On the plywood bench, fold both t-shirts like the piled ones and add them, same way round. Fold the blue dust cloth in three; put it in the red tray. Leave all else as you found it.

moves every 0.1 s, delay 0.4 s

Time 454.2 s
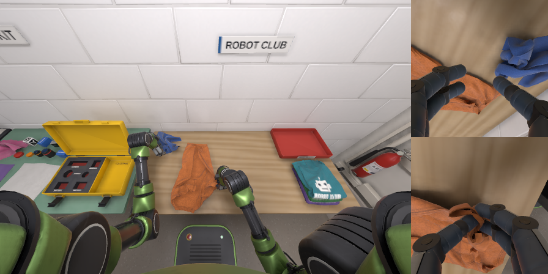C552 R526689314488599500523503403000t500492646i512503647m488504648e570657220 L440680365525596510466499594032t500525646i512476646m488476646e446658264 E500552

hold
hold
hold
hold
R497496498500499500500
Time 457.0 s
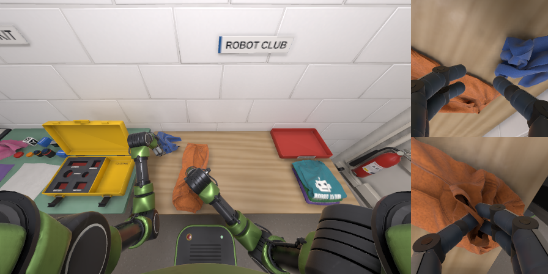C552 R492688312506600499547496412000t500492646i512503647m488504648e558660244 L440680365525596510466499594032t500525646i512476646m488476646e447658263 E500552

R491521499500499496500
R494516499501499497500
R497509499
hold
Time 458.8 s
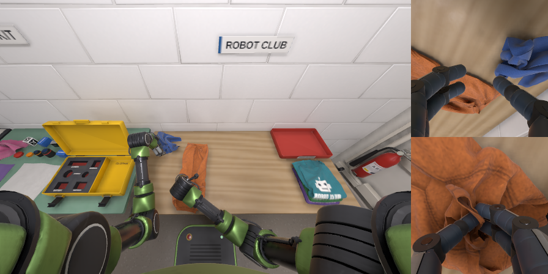C552 R485704311522597500548489413000t500492646i512503647m488504648e552659247 L440680365525596510466499594032t500525646i512476646m488476646e447658264 E500552

hold
R500499499
Rt500516492i500489494m500486493
Rt500504496i500501497m500498496
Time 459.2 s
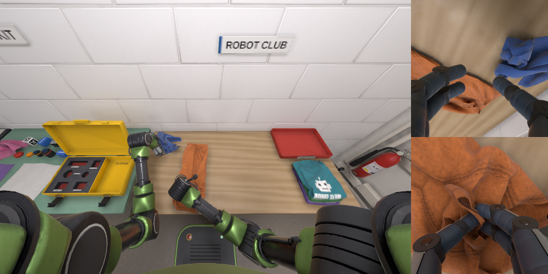C552 R485705310524597500548488413000t500492646i512503647m488504648e551659248 L440680365525596510466499594032t500525646i512476646m488476646e447658263 E500552

Rt500490499i500514499m500512498
Rt500485500i500518500m500517499
Rt500483501i500518501m500518500
Rt500491501i500510501m500510501
Rt500498500i500503500
hold
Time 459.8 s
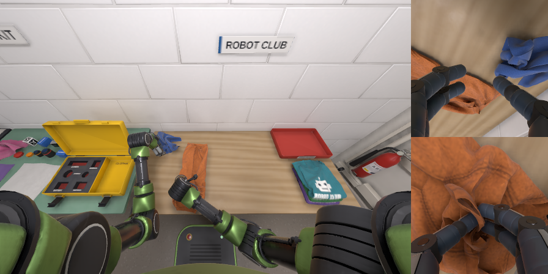C552 R484705310524597500548488413004t500488644i512509645m488509646e551659248 L440680365525596510466499594032t500525646i512476646m488476646e447658263 E500552

Rt500502500i500498500m500498500
Rt500506498i500496499m500495498
Rt500500501i500500501m500499500
Rt500498501
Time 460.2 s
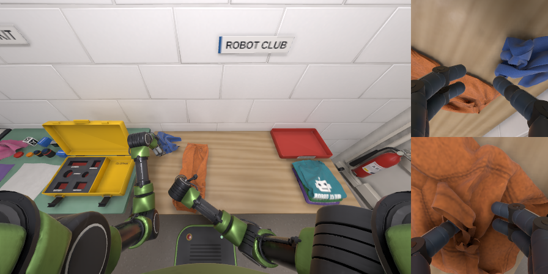C552 R484705310524597500548488413029t500476645i512522646m488523647e551659248 L440680365525596510466499594032t500525646i512476646m488476646e447658263 E500552

Rt500497501i500502501m500502501
Ri500501500
hold
hold
R499489500501501501500t500494500i500506500m500507500 L502499500t500504500i500496501m500496501
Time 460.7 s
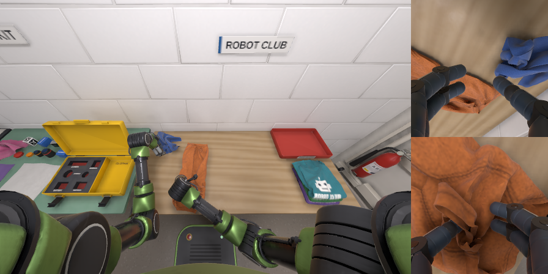C552 R484705310524597500548488413027t500478646i512521647m488521646e551659248 L440680365525596510466499594032t500525646i512476646m488476646e447658263 E500552

R497478500501502503500 L503499501501500501500i500496501
R497466502502506507500 L506499503i500497500
R502460505502509510500m500502500 L509499505m500499500
R515462512503513513500 L510499506
R528468519503515513500 L510499506501500500500
R539476526503517513500 L510500506501501500500
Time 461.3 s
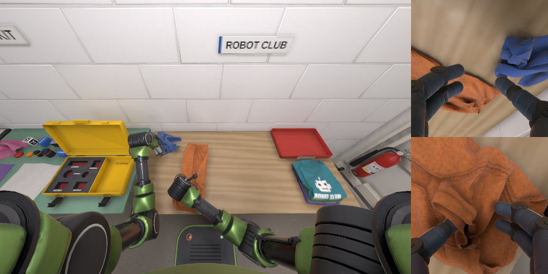C552 R483699310521598500547490412039t500472646i512527647m488527647e551659248 L441680365524597510466498594039t500529646i512473647m488472647e447658264 E500552

R544482531503517512500 L511500506
R546485534503517512500 L510500506501502501500
R545488536503517511500 L510501506
R543489539503517510500 L511501506502502501500
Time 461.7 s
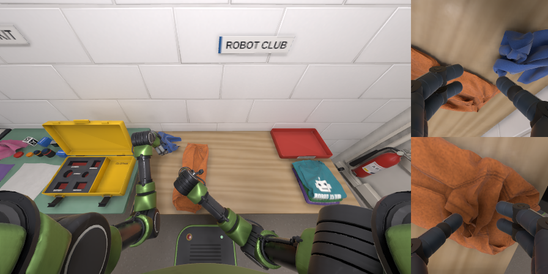C552 R488689315509600501535498406040t500471646i512528647m488528647e553660247 L443680367524597511466498594039t500529646i512473647m488472647e447658265 E500552

R540492542502516510500 L512501507502502500500
R531494547502516510500 L514502509502503500500
R523496551502515509500 L516502511502503500500
R515498555502514508500 L519503513502503500500
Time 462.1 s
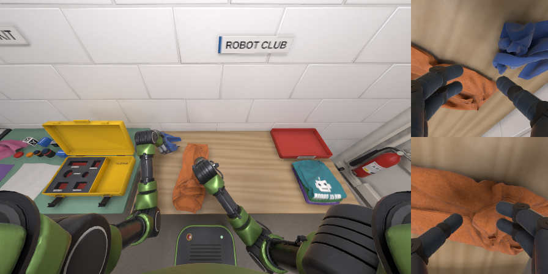C552 R503684326495600504516505401040t500471646i512528647m488528647e558660244 L446681369523597511468497595040t500529646i512472647m488472647e448657266 E500552

R510500557502512507500 L521504513502503500500
R506501558502511507500 L522505514502503501500
R504501557502510506500 L523505514502504501500
R503502557502509505500 L523505515
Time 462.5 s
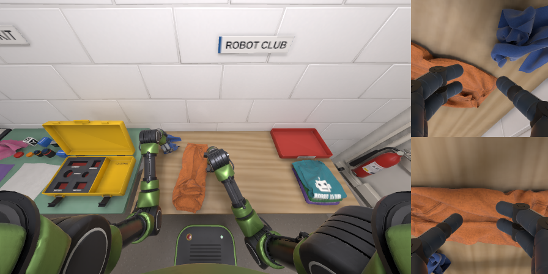C552 R513682344484598508495507400040t500471646i512528647m488528647e556660250 L452682373524596512472495596040t500529646i512472647m488472647e449657268 E500552

R503504555502507504500 L523505514502504500500
R502504547502505503500 L520505512
R501503536 L515503509501503500500
R500501521501502501500 L509501505
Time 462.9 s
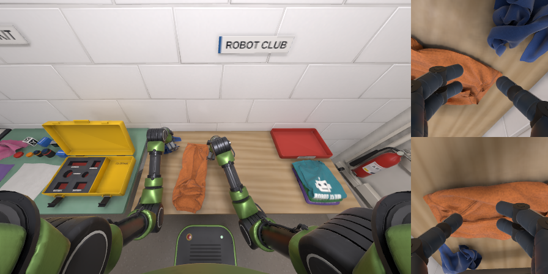C552 R515683361478597511484508402040t500471646i512528647m488528647e554658259 L458683377523596513475493597040t500529646i512472647m488472647e450656270 E500552

hold
R501500501501501500500
hold
hold
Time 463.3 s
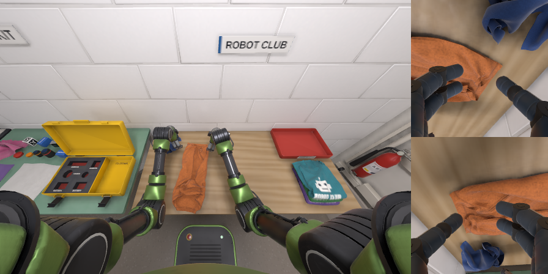C552 R515685376476596513479508403040t500471646i512528647m488528647e551655271 L464685381524596513478492597040t500529646i512472647m488472647e451655273 E500552

hold
R495503503500500499500 L504503502501502501500
R490506506500499498500 L509506505501505503500
R483511510499499497500 L515512509502509504500
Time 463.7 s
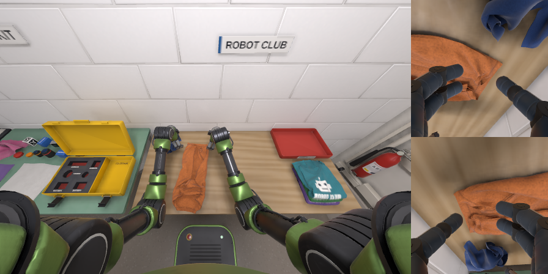C552 R516685378476596514478509403040t500471646i512528647m488528647e550654273 L465685382524596514479492597040t500529646i512472647m488472647e452655273 E500552

R479516513499498496500 L519516512501512505500
R478521514498498496500 L520521513501513505500
R479524515498498496500 L520523512500513505500
R483528512497498497500 L516527511499511504500
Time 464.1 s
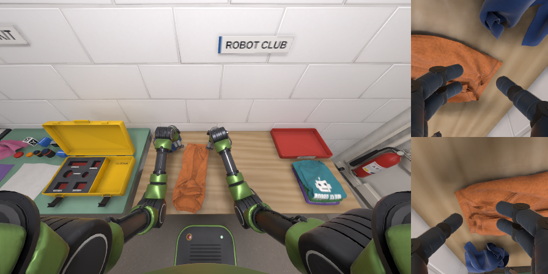C552 R514686379477596514478509403040t500471646i512528647m488528647e550654274 L467686383523596513482491598040t500529646i512472647m488472647e452655274 E500552

R487530510496499498500 L513529509497508503500
R492533508495499499500 L508533507496505502500
R497533506495499499500 L505533505495502501500
R500529503495499500500 L503529503495501500500
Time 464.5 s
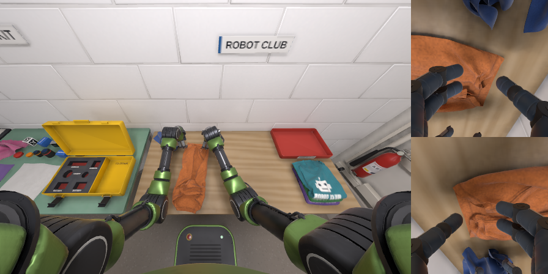C552 R506694384482598510481507402040t500471646i512528647m488528647e545650281 L474695387518598510498490599040t500529646i512472647m488472647e454653279 E500552

R501522501496500500500 L502521502496500500500
L501512500
R500505499 L500505499
hold
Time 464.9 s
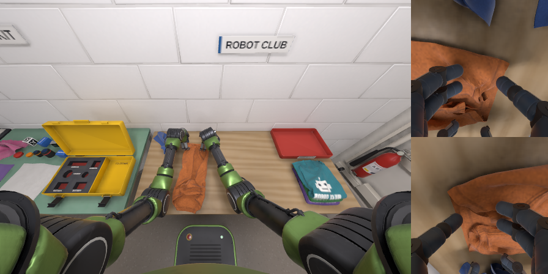C552 R504705387483598504482501402040t500471646i512528647m488528647e542646286 L476706390517598504503495600040t500529646i512472647m488472647e455651283 E500552

hold
hold
hold
hold
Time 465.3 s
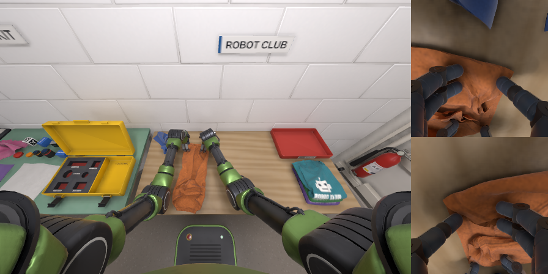C552 R504709387483598502482499402040t500471646i512528647m488528647e542645288 L476709390517599502503498600040t500529646i512472647m488472647e455650285 E500552

R501500499500500499500 L499500499499496500500
R500500500 L499500499499493501500
L500500499499493501500
R500500499500500499500
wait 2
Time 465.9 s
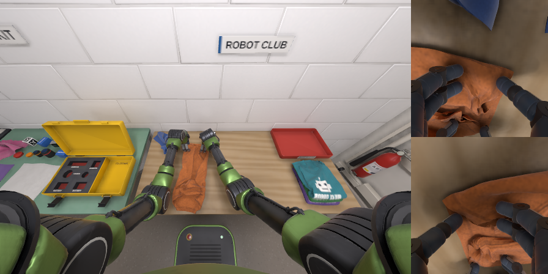C552 R504709387483599502482499402040t500471646i512528647m488528647e542645288 L476709390517599502501498600040t500529646i512472647m488472647e455650285 E500552

hold
hold
hold
R500500499 L500501499
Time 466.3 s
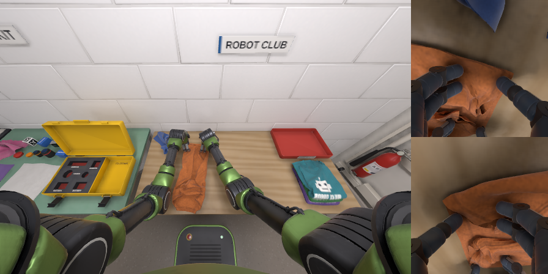C552 R504709387484599502482499402040t500471646i512528647m488528647e542645288 L476709390516599502496499600040t500529646i512472647m488472647e456650285 E500552

R500501499 L501502499
L501503499
L501503499
R500500500 L501503499
L501503499
hold
R501500499
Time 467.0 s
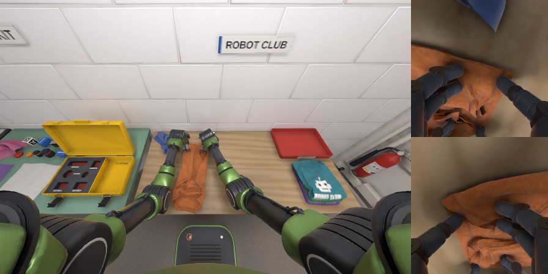C552 R504710387484599502482499402040t500471646i512528647m488528647e542645288 L476710390516599502496499600040t500529646i512472647m488472647e456650285 E500552

Li500499501
hold
hold
hold
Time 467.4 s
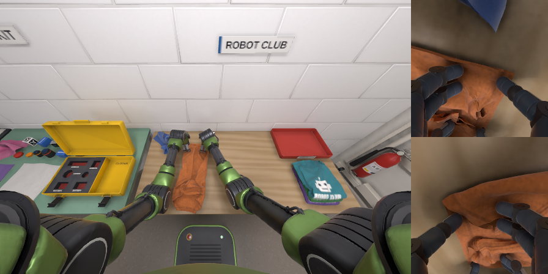C552 R504710387484599502482499402040t500471646i512528647m488528647e541645289 L476711390516599502496499600039t500529646i512473646m488472647e456650286 E500552

R500500499
R500501499
hold
R500501499
R500501499i500501500 L501503499
hold
Li500499501
R500501500
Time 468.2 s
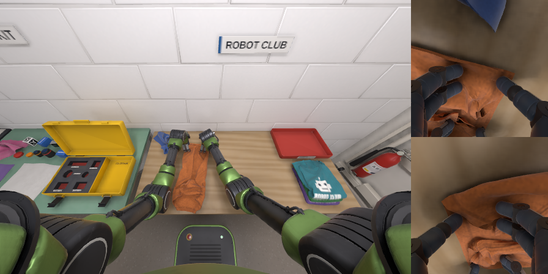C552 R504710387484599502482499402040t500471646i512527647m488528647e541645289 L476711390516599502496499600040t500529646i512472646m488472647e456650286 E500552

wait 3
R500501499t500505500i500496500m500495500 L500502498t500494500i500505501m500505500
R500501498 L500502497i500505500
R500501497t500505500i500496500m500495500 L500503496t500494500i500505500m500505500
R500501497t500505500i500496500m500495500 Lt500494500i500505500m500505500
R500501497t500505500i500496500m500495500 L501503496t500494500i500505500m500505500
R500501497t500505500i500496501m500495500 Lt500494500m500505500
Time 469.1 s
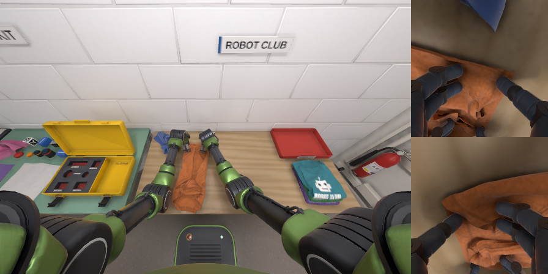C552 R504710387484599502482499402038t500472646i512527646m488527647e541645289 L476711390516599502496499600038t500528646i512473647m488473647e456649286 E500552

R500501497t500505500i500496501m500495500 L501502496t500494500i500504501m500505500
R500501497t500505500i500496500m500495500 L500502496t500494500i500504501m500505500
R500502497t500505500i500495500m500494500 Lt500494500i500504501m500505500
Rt500505500i500495500m500494500 L500503498t500494499i500505500m500506499
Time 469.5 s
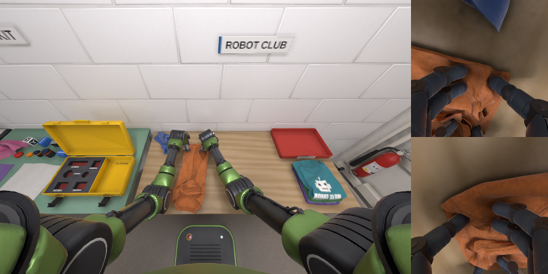C552 R504711387484599502482499402025t500479646i512523646m488521647e541645289 L476711390516599502496499600023t500519646i512478646m488479647e456650285 E500552

Rt500505500i500495500m500494500 Lt500494499i500505500m500506500
Rt500506500m500494500 Lt500494500i500505500m500505500
Rt500506499i500496500m500493499 Lt500495500i500504500m500505500
Rt500506499i500496500m500493499 L500502499t500495500i500504501m500506500
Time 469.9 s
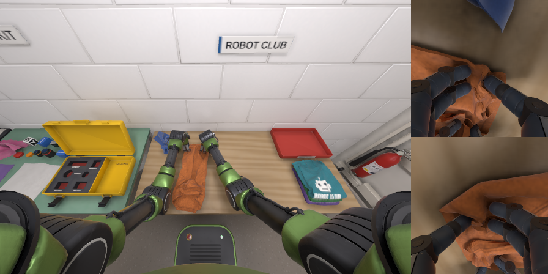C552 R504710386484599502482499402017t500484646i512520646m488516647e542645288 L476711389516599502496499600013t500513646i512482646m488484647e456650285 E500552

Rt500506499i500496500m500493499 Lt500494499i500504500m500506499
Rt500505500i500496500m500494499 Lt500494499i500504500m500507499
Rt500505500i500496500m500493499 Lt500498499i500501500m500505499
Ri500496500m500497499 Lt500491496i500506498m500508497
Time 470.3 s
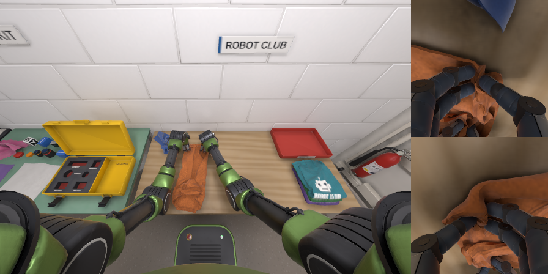C552 R504711386484599502482499402007t500489646i512516646m488512648e541645288 L476711389516599502496499600003t500507646i512487646m488488647e456650285 E500552

Rt500501499i500495500 Lt500484492i500511496m500513494
Ri500495500 Lt500479489i500515494m500517492
Rt500507497i500497499m500493498 Lt500480489
Rt500514494i500493497m500489496
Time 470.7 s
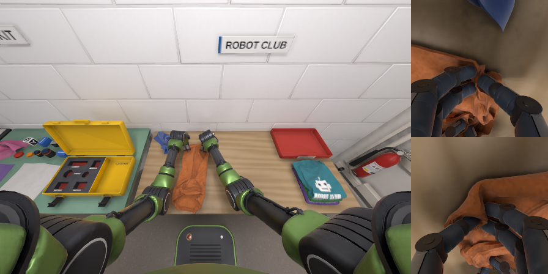C552 R504710386484599502482499402000t500493647i512512647m488508648e542645288 L476711389516599502496499600000t500506647i512488647m488490648e456650285 E500552

Rt500519491i500489495m500485493
Rt500519490i500488495m500484492
L500503498
hold
R501499499 L500501498500499500500
R501493498502500500500 L500495498501498500500i500513495
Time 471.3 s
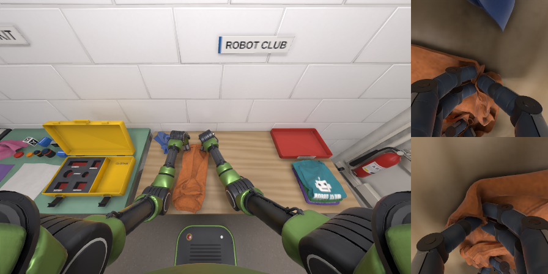C552 R504711386484599502482499402000t500496645i512510646m488508647e542646288 L476711389516599502496498600000t500506646i512489646m488490648e456650285 E500552

R501485496504500500500 L499486496502496499500
R501475494506500500500i500489495 L498475494505493499500
R501468490508500500500 L497467491507492499500
R501464488510500500500 L498463488509494499500
R501464485511501500500 L498464486510496498500
R500465483512501500500 L498466484511497497500
